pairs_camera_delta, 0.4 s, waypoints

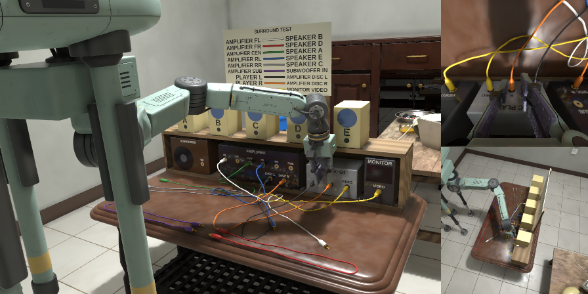R 327 96 1260, 22 86 47, -83 -9 56, 23. Base. Camera 562, -8 -96 -28

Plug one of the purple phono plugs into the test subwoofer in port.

position x=-136 y=+3 z=-46 rotation rx=+1.6 ry=+25.9 rz=+8.3
